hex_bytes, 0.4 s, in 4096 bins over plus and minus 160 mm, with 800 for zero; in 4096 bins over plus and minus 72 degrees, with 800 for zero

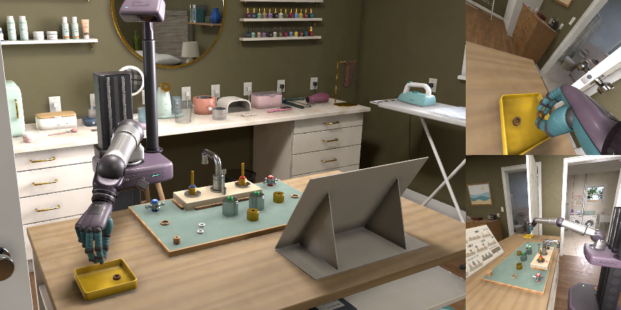R -330 606 1145, 3 99 -15, -21 -14 -97, 12, tips 15 33 125, 23 61 126, 6 60 125, -10 43 56, -22 42 51. Base. Camera 674, 0 28 96, 100 -1 0

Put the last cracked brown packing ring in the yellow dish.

7FB7FF7FE800800800FFF800800800800800800800800800800800800800800800800800800
